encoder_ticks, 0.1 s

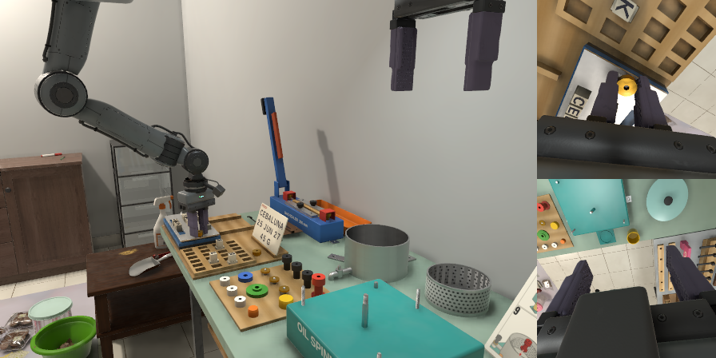R joints -27 118 4 127 -55 5 137, 340 -413 460, 0 0 -100, 0 -100 0, 94. L joints -24 1 11 87 -11 -63 110, 236 307 55, 0 0 -100, -94 -34 0, 24. Torso joints 733. Base. Camera -26 -740 455, 41 88 -23, 90 -43 -2
1740,3392,2093,3494,1424,2109,3602,94,1779,2055,2169,3033,1920,1333,3304,24,733,0,0,2048

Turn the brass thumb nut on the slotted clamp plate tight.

1739,3393,2093,3493,1424,2109,3602,94,1775,2134,2104,3029,1838,1354,3211,0,733,0,0,2048
